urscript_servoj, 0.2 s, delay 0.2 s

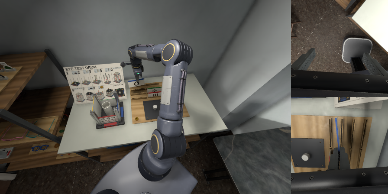R joints 30 34 17 76 -31 68 -68, 518 -414 1034, 1 0 -100, 89 -46 0, 2. L joints 5 9 -1 90 -20 79 -2, 424 330 1174, 0 0 -100, 0 -100 0, 110. Torso joints 595. Base. Head -42 52. Camera 29 -52 1602, 45 -41 -79, -67 -74 0
servoj([0.5248, 0.6014, 0.2975, 1.3202, -0.5442, 1.1834, -1.1868]) # right
rq_move(250) # right
servoj([0.0795, 0.1650, -0.0217, 1.5751, -0.3508, 1.3776, -0.0370]) # left
rq_move(0) # left
set_torso([0.595])
set_base([0.000, 0.000, 0.0000])
set_head([-0.7365, 0.9070])

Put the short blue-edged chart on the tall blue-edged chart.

servoj([0.4351, 0.5009, 0.4745, 1.4474, -0.5913, 1.2886, -1.6966]) # right
rq_move(255) # right
set_base([0.000, 0.000, -0.0002])
